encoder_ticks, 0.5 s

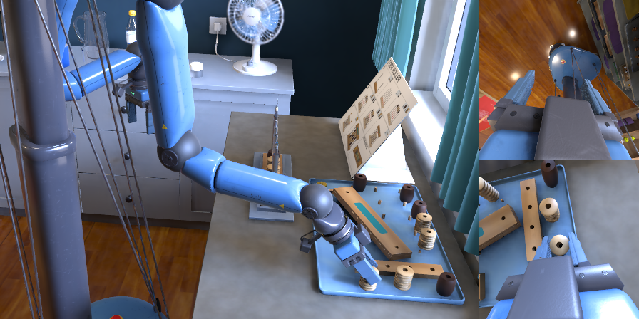R joints 59 0 88 15 -50 -24, 372 -611 46, 49 -42 -77, -65 -76 0, 37. L joints 6 -29 132 0 -103 0, 256 233 106, 0 0 -100, 10 -100 0, 94. Torso joints 785. Base. Camera -476 -1188 832, 55 69 -47, 80 -60 4
2715,2047,3049,2215,1477,1780,37,2116,1722,3548,2051,874,2046,94,785,0,0,2048

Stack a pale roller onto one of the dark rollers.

2704,2031,3148,2192,1398,1818,0,2118,1722,3548,2051,875,2044,94,785,0,0,2048
